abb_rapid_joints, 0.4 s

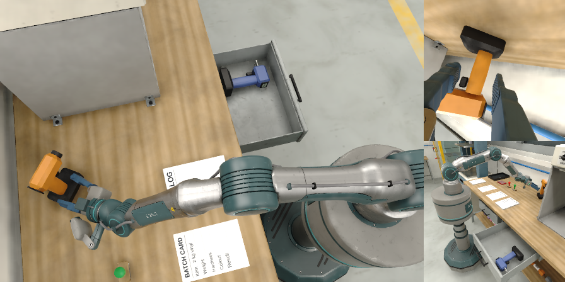R joints -37 69 67 -129 26 143, 791 464 303, 86 22 -47, -25 97 -1, 63. Torso joints 236. Camera 344 411 1332, 16 -31 -94, -86 -52 2
MoveAbsJ [-36.7,69.1,67.3,-129.4,25.7,142.7], vmax, fine, tool0;
g_MoveTo 63.4;
Set_torso [235.5];

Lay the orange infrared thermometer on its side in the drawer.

MoveAbsJ [-34.4,77.7,52.7,-123.2,20.4,134.2], vmax, fine, tool0;
g_MoveTo 76.4;
